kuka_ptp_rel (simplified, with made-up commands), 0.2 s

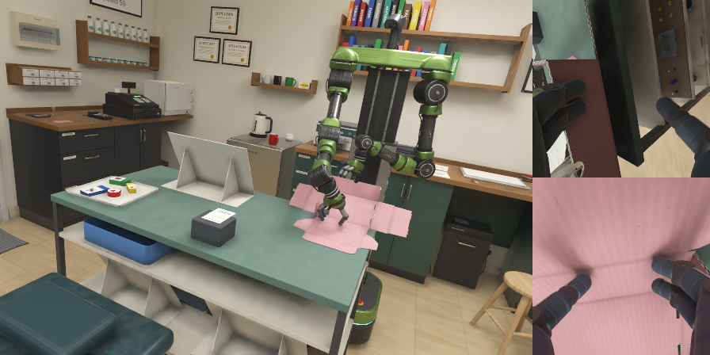R joints -12 40 39 41 -92 111, 569 -39 883, -44 -4 -90, -4 -100 6, 59, tips 0 -39 146, 12 38 147, -12 38 146. L joints -62 -15 127 -4 -108 38, 311 -63 974, 67 -28 -69, -64 26 -72, 69, tips 0 44 145, 12 -42 147, -12 -42 147. Torso joints 714. Base. Camera 1919 191 1439, -88 -37 -29, -41 90 12

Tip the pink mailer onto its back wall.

R: GRIP(66.8)
L: PTP_REL {A1 3.71, A2 1.71, A3 0.56, A4 -1.34, A5 0.66, A6 -4.38}
L: GRIP(69.1)
